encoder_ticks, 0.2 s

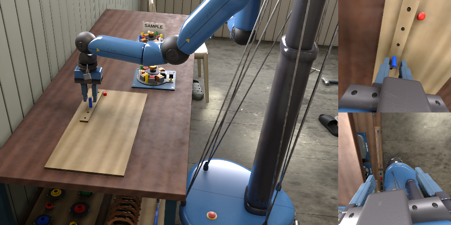R joints 71 -7 121 0 -114 0, 178 -493 108, 0 0 -100, -94 -33 0, 94. L joints -2 30 63 0 -92 -77, 611 194 59, 0 0 -100, -98 -19 0, 26. Torso joints 718. Base. Camera 110 1288 783, 14 -82 -55, -98 -21 5
2851,1963,3425,2048,754,2052,94,2021,2386,2761,2047,999,1173,26,718,0,0,2048

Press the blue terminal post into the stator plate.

2851,1963,3425,2048,754,2052,94,2021,2386,2761,2047,999,1173,0,718,0,0,2048
